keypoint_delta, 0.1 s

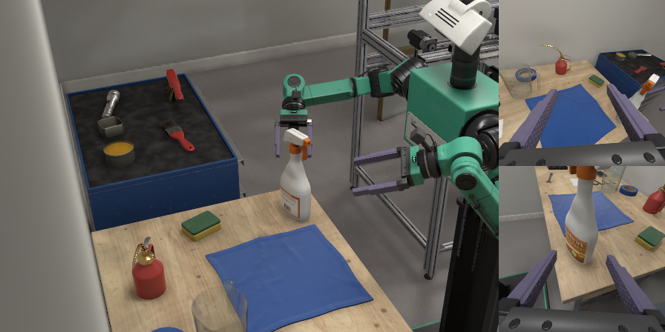R 88 1007 1640, -5 51 -86, -100 -1 6, 80. L 211 815 1220, -91 34 24, 15 -26 95, 80. Camera 1138, -2 54 84, 100 4 0

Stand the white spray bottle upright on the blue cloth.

R471515480531504519531503488 L499501500500500499500500500
